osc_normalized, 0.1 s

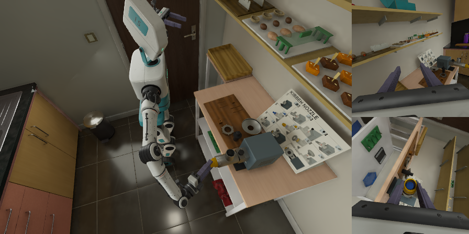R 348 -552 108, 71 69 -11, -6 22 97, 43. L 281 270 523, 87 -47 -17, -49 -87 -6, 69. Base. Camera 224 -867 1075, -5 57 -82, 99 -6 -10

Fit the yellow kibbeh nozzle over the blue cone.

[0.033, 0.005, 0.004, 0.000, 0.000, 0.000, 0.49, 0.000, 0.000, 0.000, 0.000, 0.000, 0.000, -0.07, 0.000, 0.000, 0.000]
